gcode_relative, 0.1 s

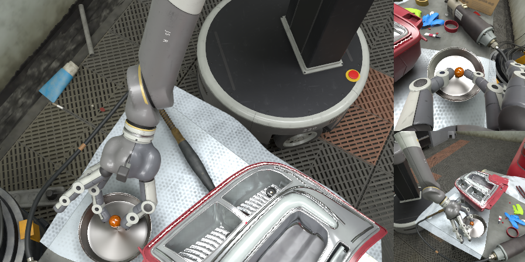R 605 525 65, 46 62 -63, 86 -50 13, 20, tips 0 -23 176, 30 107 170, 0 20 178, -30 107 170. Camera 483 731 893, -9 -38 -92, -97 24 -1

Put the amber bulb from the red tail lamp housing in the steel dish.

G91 G1 X1.5 Y4.1 Z-2.6 A-1.0 B1.2 C0.0 S5.3
